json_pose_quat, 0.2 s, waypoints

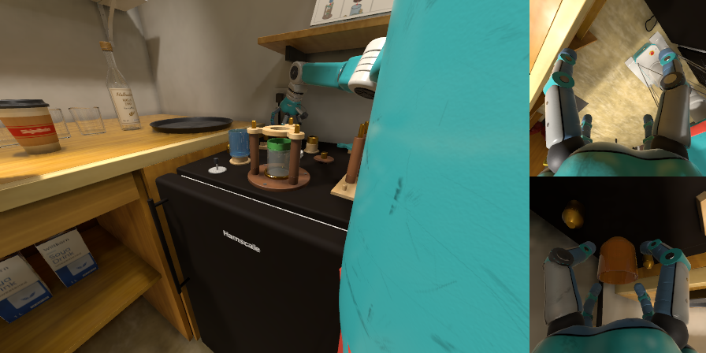R 472 -782 59, 40 -22 -89, 89 32 32, 80, tips 0 -47 123, 47 0 123, 0 47 123, -47 0 123. L 477 103 172, 0 0 -100, 0 -100 0, 126, tips 0 73 123, 73 0 123, 0 -73 123, -73 0 123. Base. Head -58 25. Camera 126 -78 186, 48 -77 -42, -85 -53 0
{"right": {"position": [0.472, -0.782, 0.059], "rotation": [0.231, 0.582, 0.779, 0.033], "gripper": 0.080, "thumb": [0.000, -0.047, 0.123], "index": [0.047, 0.000, 0.123], "middle": [0.000, 0.047, 0.123], "ring": [-0.047, 0.000, 0.123]}, "left": {"position": [0.477, 0.103, 0.172], "rotation": [0.000, 1.000, 0.000, -0.001], "gripper": 0.126, "thumb": [0.000, 0.073, 0.123], "index": [0.073, 0.000, 0.123], "middle": [0.000, -0.073, 0.123], "ring": [-0.073, 0.000, 0.123]}, "base": [0.000, 0.000, 0.000], "head": [-1.010, 0.436]}

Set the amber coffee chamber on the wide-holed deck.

{"right": {"position": [0.478, -0.784, 0.048], "rotation": [0.231, 0.585, 0.776, 0.031], "gripper": 0.081, "thumb": [0.000, -0.048, 0.123], "middle": [0.000, 0.047, 0.124]}, "left": {"position": [0.478, 0.103, 0.172]}}
